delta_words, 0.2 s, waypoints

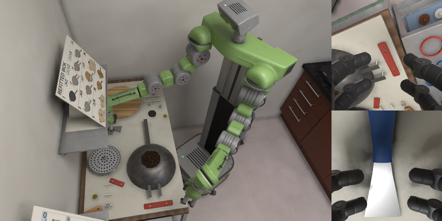R -334 1299 900, 0 100 0, 4 0 100, 47, tips 18 -31 130, 18 32 130, -18 32 130, -18 -32 130. L 128 1095 375, -19 98 5, -26 0 -97, 38, tips 18 27 147, 18 -27 147, -18 -27 147, -18 26 146. Base. Camera 1327, 2 78 63, 100 -2 0

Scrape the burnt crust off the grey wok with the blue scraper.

R right 7 down 7 near 5 cw 1 open 1t500499500i500500500m500500500r500500500 L right 0t500500500i500500500m500500500r500500500 B500500500
